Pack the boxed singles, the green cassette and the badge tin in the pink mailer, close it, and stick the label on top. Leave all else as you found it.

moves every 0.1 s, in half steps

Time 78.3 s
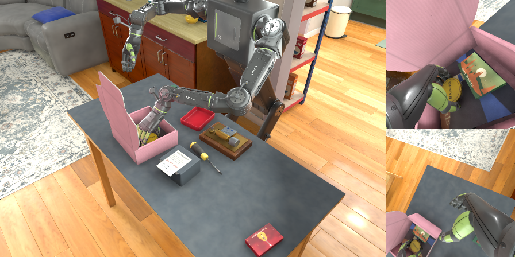C540 R423673569511560421442569544078t515502624i521595625m504596625r487595621l472597606e456636669 L452720490498600499579502561063t515494624i522416625m504415625r488421622l472396603e545665478

Rt500512500i500489500m500488500r500488500l500491503 Lt500504500i500496500m500496500r500495500
Rt500512500i500488500m500488500r500487500l500492502 Lt500509500i500489500m500489500r500484500
Rt500507500i500489500m500488500r500488500l500491501 Lt500510500i500489500l500499500
Rt500504500i500495500m500495500r500495500l500493501 Lt501509500i499494500m500495500
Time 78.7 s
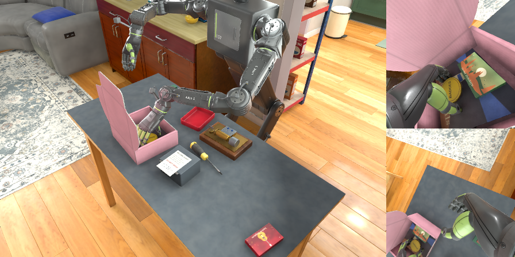C540 R423673569511560421442569544052t515514624i521580625m504581625r487580621l473585609e456636669 L452720490498600499579502561082t515502624i522404625m504405625r488406622l472396603e545665478

Rt500502500i500496500m500495500r500497500l500494500 L503500500t501505500
Rt500503500i500498500m500499500r500498500 Li500501500m500499500
Rt500501500m500498500l500498500 Ll500504502
Rt500504500i500497500 Lt500493501i500503501m500501500l500506503
Rt500500501i501500500 Lt500486502i500506501m500503500
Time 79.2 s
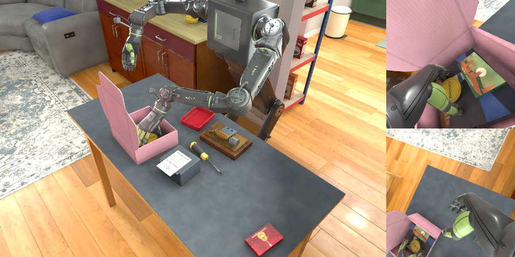C540 R423673569511560421442569544047t515516624i521578625m504579625r487578622l472581609e456636669 L452720490498600499579502561085t515505624i521405625m504405625r488405622l472401605e545665478

Rt500499500i500501500 Lt500481502i500509501m500505500
Ri500501500 Lt501482501
R503492491502496504500 L501492499t500503499i500494499m500497500
R502484477505490510500 L501476499t501509498i500492499
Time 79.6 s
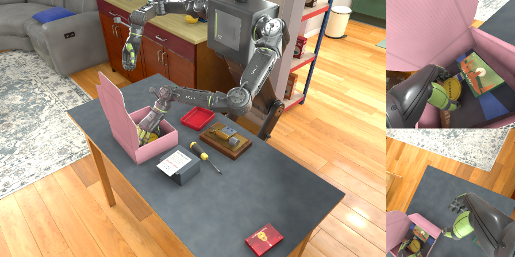C540 R424673569511560421441568543047t515516624i521578625m504578625r487578622l472580609e455637668 L452720491499600499579501561068t515493626i521411626m504409625r488405622l473405607e545665478

R507476457511482518500 L501448499t500511498i500493499e495474485
R509464437517472526500 L503422500500502500500t500504499i500498500
R511454423520466532500 L507406495501502499500
R510450416520464535500 L512404487503502497500t500499500
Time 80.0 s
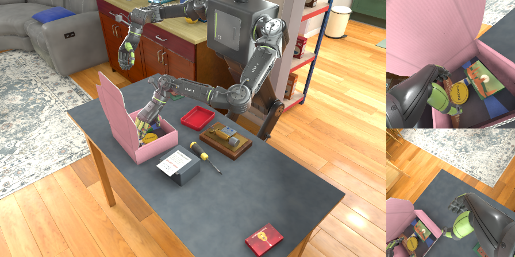C540 R424667557514571431422551537047t515516624i521578625m504578625r487578622l472580609e448643653 L452705490499600499580501560082t515502624i521404626m504405625r488405622l473405607e544658474

R511450412520462537500 L521412465504500496500
R514450412521460539500 L533428441507500493500
R512450413523460537500 L545438425508500491500e537458460
R514450412521460536500 L551442422508500491500e542458460
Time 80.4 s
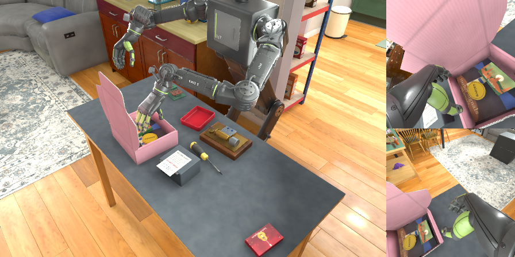C540 R426657538511584447404522516047t515515624i521578625m504578625r487578622l472580609e440641630 L458689478504600503580495560082t515502624i521405626m504405625r488405622l473405607e549650467

R514450415520462537500 L551442425508500491500
R514452415520462537500e491458415 L550442426507500490500
R512452416520462537500 L545440425508500488500
R512452416520460537500 L538438421511502485500
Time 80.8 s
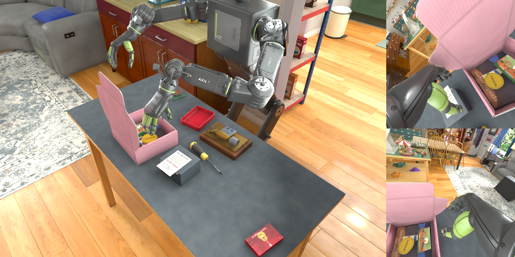C540 R428647520499593463401494488047t515515624i521578625m504578625r487578622l472580609e438633611 L469677462511599509579486560082t515502624i521405626m504405625r488405622l473405607e557642460

R513454419520462535500 L515446422512502484500
R511456423520464535500 L485458428514500483500
R510458425518464533500 L462470441512500484500
R504460425517464532500 L445484457
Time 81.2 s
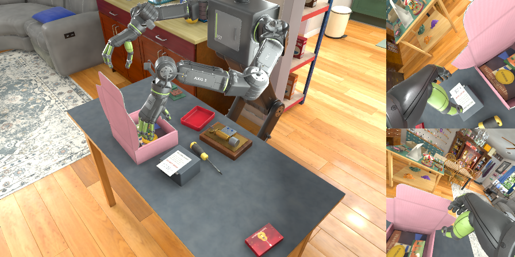C540 R430638503483596476413474459047t515515624i521578625m504578625r487578622l472580609e441624596 L467668445524595518576470557082t515502624i521405626m504405625r488405622l473405607e548632462

R494466427514470529500 L437496471501500499500
R475482439509482519500e518478457 L447502484
R463496455503490508500e513490471 L466500490
R462502470e509500481 L484500496
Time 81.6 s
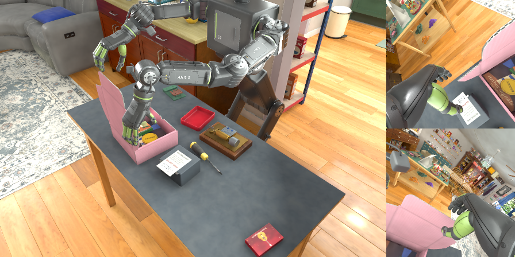C540 R425633488473594480425466443047t515515624i521578625m504578625r487578622l472580609e445618586 L456668440525595520576468557082t515502624i521405626m504405625r488405622l473405607e534626471

R472506483
R488502492
R497498500 L503496503
hold
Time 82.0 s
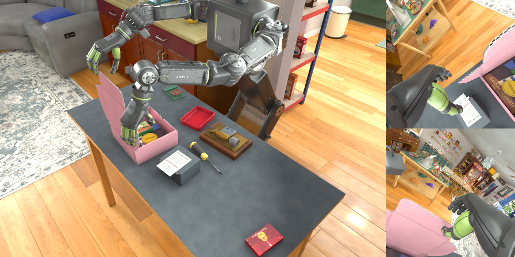C540 R421634485473594479425466443047t515515624i521578625m504578625r487578622l472580609e445619584 L456668440525595519576469557082t515502624i521405626m504405625r488405622l473405607e533626472

hold
hold
hold
R502498504 L503498506
R500498506 L503498508
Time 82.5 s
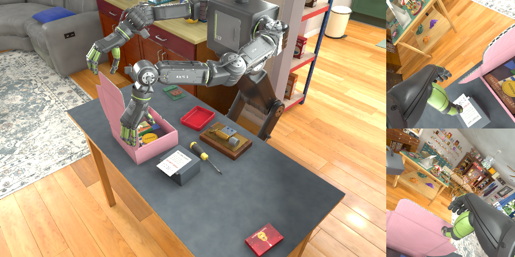C540 R421634486473594479425466443047t515515624i521578625m504578625r487578622l472580609e445619584 L455668440525595519576469557082t515502624i521405626m504405625r488405622l473405607e533626472

hold
hold
R501500501t500501500i500499500m500499500r500499500l500499500
R503508500t500505500i500495500m500495500r500495500l500495500
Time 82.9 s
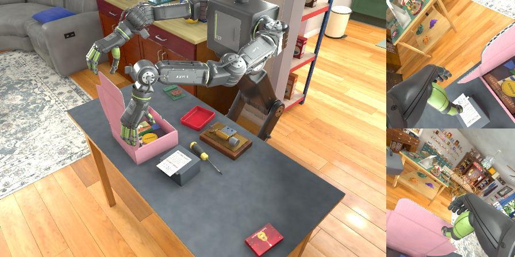C540 R420635486473594479425466443046t515516624i521577626m504577625r487578622l472580609e445619585 L455668440525595519576469557082t515502624i521405626m504405625r488405622l473405607e533626472

R504520498i500495500l500495500
R504528498501500501500t500505500i500495500m500495500r500495500l500495500
R506532500t500504500i500495500m500495500r500495500l500495500
R506528500t500504500i500495500m500495500r500495500l500495500
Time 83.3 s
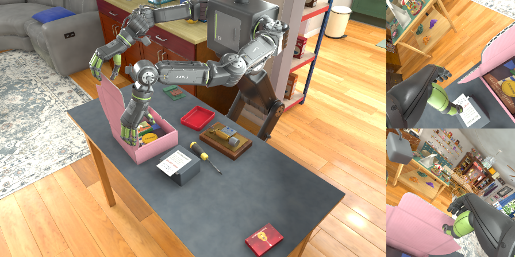C540 R421641485473594480425466443033t515522624i521570626m504570625r487571622l472572609e445622584 L455668440525595519576469557082t515502624i521405626m504405625r488405622l473405607e533626472

R503522500t500504500i500494500m500495500r500495500l500495500
R501510501t500504500i500494500m500495500r500495500l500495500
Rt500504500i500494500m500495500r500495500l500495500
Rt500505500i500494500m500495500r500495500l500495500
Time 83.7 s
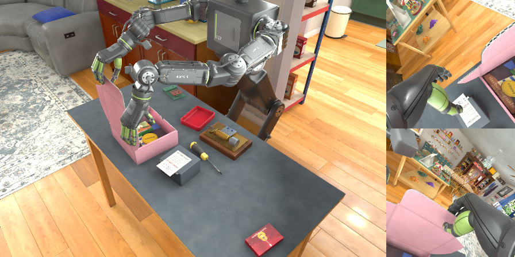C540 R421644485473594480425466443022t515527624i521562626m504564625r487564622l472566609e445624584 L455668440525595519576469557082t515502624i521405626m504405625r488405622l473405607e533626472

Rt500505500i500494500m500495500r500495500l500495500
Rt500505500i500494500m500495500r500495500l500495500
Rt500505500i500494500m500495500r500495500l500495500
Rt500505500i500494500m500495500r500495500l501495500
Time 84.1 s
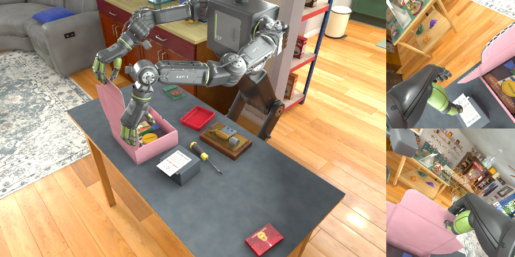C540 R421644485473594480425466443008t515533624i521555626m504558625r487558622l472560609e445624584 L455668440525595519576469557082t515502624i521405626m504405625r488405622l473405607e533626472

Rt500505500i500494500m500495500r500495500l501495500
Rt500505500m500495500r500495500l500495500
Rt500502500r500494500l500494500
Rt500507497i499495498m500499499r500493500l500499500
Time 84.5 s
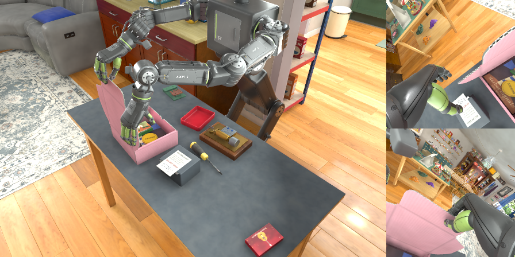C540 R421644485473594480425466443002t515535625i521551626m504552625r487552622l472554610e445624584 L455668440525595519576469557082t515502624i521405626m504405625r488405622l473405607e533626472

Rt501514495i499492497m500499498r500495500l501498499
Rt502519493i499491497m500498498r501496498l501498499
Ri500493497r501495498l501499500
Rt502519493i499492496m500498499
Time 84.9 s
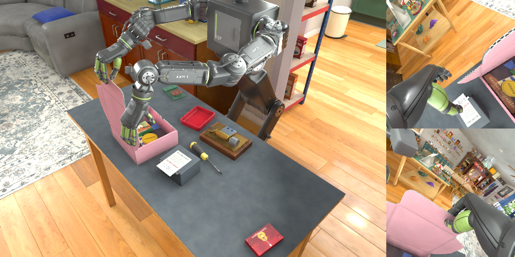C540 R421644485473594480425466443000t515536624i521549625m504551624r487550623l472554610e445624584 L455668440525595519576469557082t515502624i521405626m504405625r488405622l473405607e533626472

R502498504i499492497r501496498 Lt500492500i500505500m500506500r500506500l500506502
R506500505495502506500r501495498l500498499 L504496498t500486500i500511500m500512500r500512500l500512502
R512502511489502512500 L507494495t500487500i500510500m500512500r500512500l500513501
R519504518484500518500t502518494 L506492497t500488500i500510500m500512500r500512500l500509500
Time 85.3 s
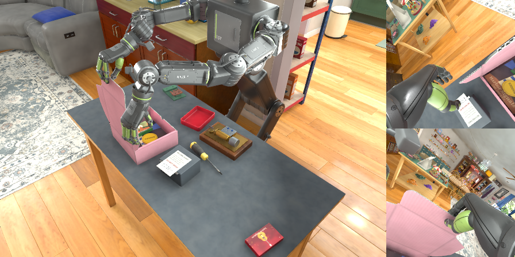C540 R423644486467591476427459445000t515536624i520550625m504551624r486550623l472554609e444625586 L456668439525595519576469557057t515488624i521415626m504417625r488417622l473419609e533626472

R525508523481500523500e488522530 Lt500496500i500510500m500505500r500505500l500503500
R526516524478502526500 L502498504t500497500i500504500m500505500r500505500l500501500
R526522524477502528500 Lt500501500m500501500
R523530522478502529500 Lt500495500i500502500m500503500
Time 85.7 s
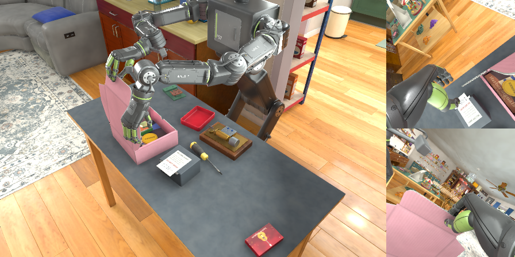C540 R428645490450578462438437453000t515536624i520550625m504551624r486550623l472554609e442631592 L456667439525595519576469557048t515485624i521421626m504423625r488423622l473421609e533625472

R521538519478500529500 Lt500498500m500501500
R518544516477500528500m500499500r502494497l501499500 Lt500494499i500505499m500502499
R515548514477502528500e507548510 Lt500501500i500501500m499500500
R512550511478502529500 Lt500501500m500499500
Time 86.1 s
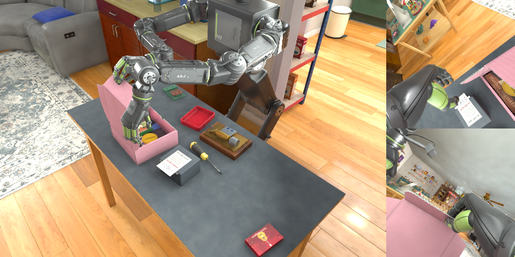C540 R431651493434557451454418466000t515537624i521550626m504551624r487550622l473553609e443640596 L456668439525595519576469557042t515481624i521425625m504424625r488423622l473421609e533625472

R509548508478500529500 Lm500499500
R506546505477500528500
R503546503478500526500
R499546501480500525500e518536489
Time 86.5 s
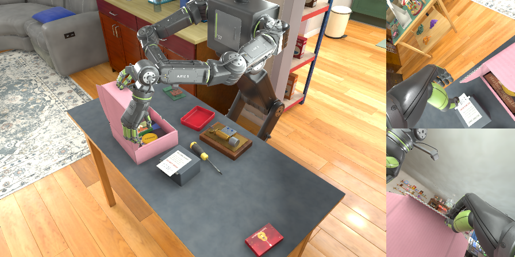C540 R432658493424532443474405481000t515537624i521551626m504552624r487550622l473553609e446650596 L456667439525595519576469557043t515482624i521424626m504424625r488423622l473421609e533625472

R496544499481500523500
R494538497486500517500
R496532499493498510500
R499522499499498501500t501517494m500496499r501494497
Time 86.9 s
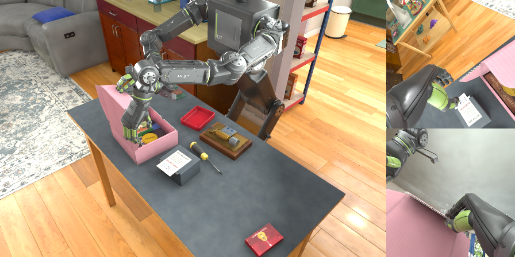C540 R431661492421515441488401491001t516537625i521552626m504553625r487551623l473553609e449655593 L456668439525595519576469557043t515482624i521424626m504424625r488423622l473421609e533625472

R500518500
hold
hold
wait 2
L500498500
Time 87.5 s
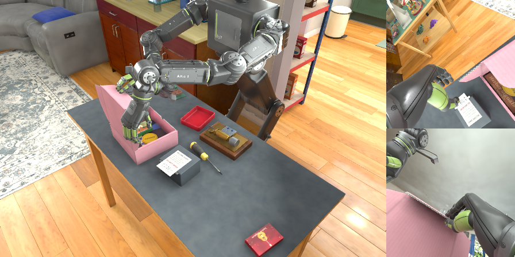C540 R431661492421514440489401492001t515537625i521552626m504553625r486551623l473553609e449655593 L456668439525595519576469557043t515482624i521424626m504424625r488423622l473421609e533625472

hold
hold
hold
R500498500500500500500
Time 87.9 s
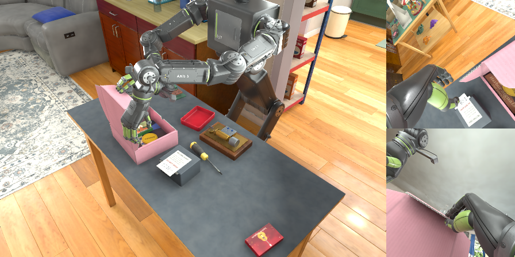C540 R431661492421514440489401492001t515537625i521552626m504553625r486551623l473553609e449655593 L456667439525595519576469557043t515482624i521424626m504424625r488423622l473421609e532625472

hold
hold
hold
Rt500516494m500496498r502494497 L503498503
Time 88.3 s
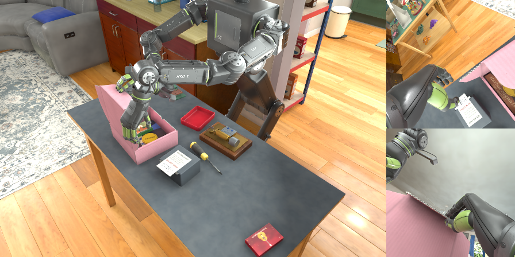C540 R430661492421513440490401492000t515537624i521552626m504552625r487551622l473553609e449655593 L456668439525595519576469557043t515482624i521424626m504424625r488423622l473421609e532625472

R501498501500500500500
R501498501
hold
hold
Rt500512496i500491497r501496498
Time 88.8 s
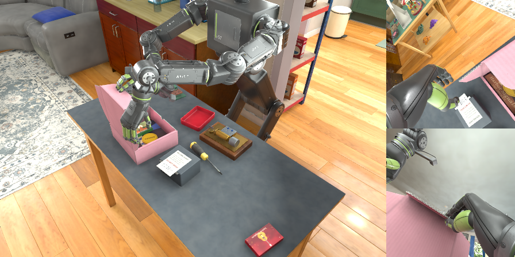C540 R431660492421512440491401493000t515537624i521552626m504552624r487551622l473553609e449655593 L456668439525595519576469557043t515482624i521424626m504424625r488423622l473421609e532625472

R501512501503500494500t500505499i500497499m500499500r500498499
R501522501505500491500t500499500i500501500m500501500r500501500l500501500
R501522501t500498500i500505501m500503500r500503500l500503500
Rt500497499i500507501m500504499r500504500l500506500
